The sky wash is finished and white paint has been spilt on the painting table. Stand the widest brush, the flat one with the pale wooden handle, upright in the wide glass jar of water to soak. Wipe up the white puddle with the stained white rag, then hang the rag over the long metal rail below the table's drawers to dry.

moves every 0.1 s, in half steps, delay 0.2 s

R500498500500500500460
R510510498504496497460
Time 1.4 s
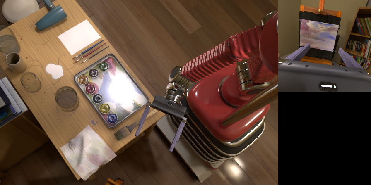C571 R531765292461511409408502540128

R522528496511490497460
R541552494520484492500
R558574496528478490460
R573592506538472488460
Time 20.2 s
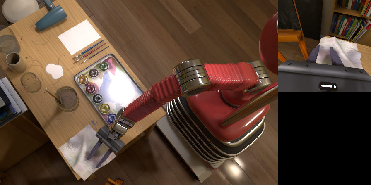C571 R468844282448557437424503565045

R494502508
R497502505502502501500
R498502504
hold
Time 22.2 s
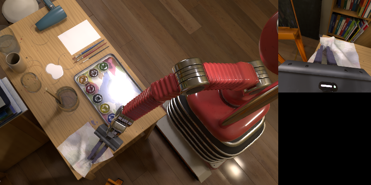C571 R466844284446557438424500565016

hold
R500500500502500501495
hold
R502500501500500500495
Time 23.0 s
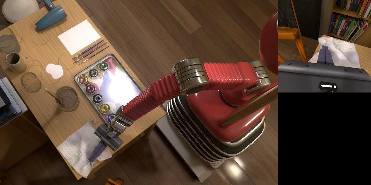C571 R466844284446557438424500565002

R505424521
R507408526
R506398528
R508398529
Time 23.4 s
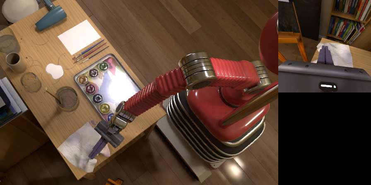C571 R467830288446557438425500566002

R504400536501502498500
R502404544501504498500
R500412556500506500500
R497424572500510500500
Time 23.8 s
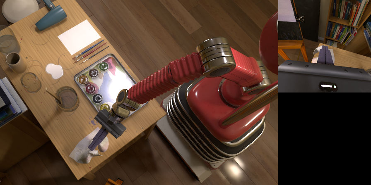C571 R469809296445558439426500567002

R495438585501514498500
R494450596501516498500
R495464603501518498500
R496474608501520498500
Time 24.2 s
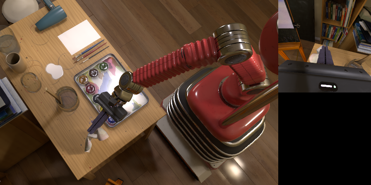C571 R468795314440558445432500574002

R500482610503522499500
R503484609503522499500
R505486608501522498500
R509486610501522498500
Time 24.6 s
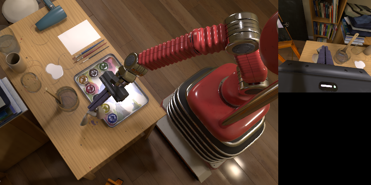C571 R468791338433559455444500583002

R512486609504522497500
R510484608503522499500
R496480608502522501500
R482478605502520501500
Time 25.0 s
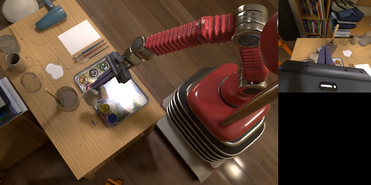C571 R470788362427560466458500591002

R457478593501516503500
R432480575500512504500
R413486552500506504500
R401492530500502504500
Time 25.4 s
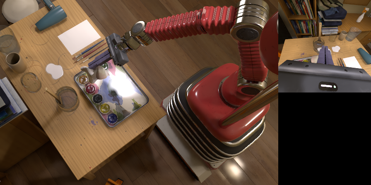C571 R461784382423559475469499595002

R395506512499498506500
R396520496500496504500
R403536488501496503500
R410546483499494502500
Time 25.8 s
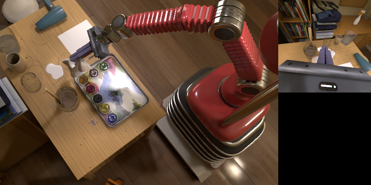C571 R439786386422557474468499595002

R424552481
R441550483498496499500
R460536486
R478524491
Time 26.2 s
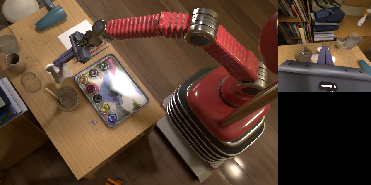C571 R423797383423557471464500593002

R489510495
R493506496
R497500496
hold
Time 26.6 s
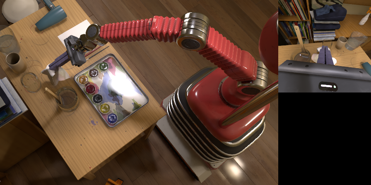C571 R419801382424557471464500593002

hold
hold
hold
hold
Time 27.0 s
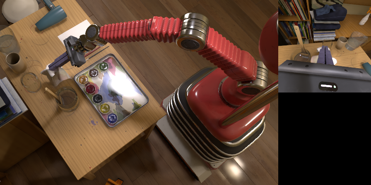C571 R419801382424557471464500593002

hold
hold
hold
hold
